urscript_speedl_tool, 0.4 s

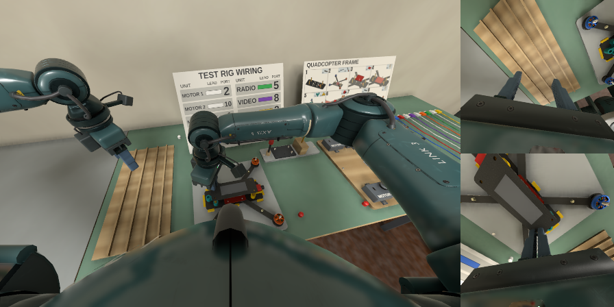R -52 406 241, 0 100 0, -32 0 -95, 5. L -286 322 269, 0 100 1, 81 1 -59, 62. Base. Head 0 48. Camera 471, 0 74 67, 100 0 0

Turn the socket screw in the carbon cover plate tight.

speedl(in_tool([0.000, 0.000, 0.000, 0.00, 0.00, 0.69]), a=5) # right
rq_move(255) # right
speedl(in_tool([0.000, 0.000, 0.000, 0.00, 0.00, 0.00]), a=5) # left
rq_move(112) # left
set_base([0.000, 0.000, 0.000])
set_head([0.00, 0.00])
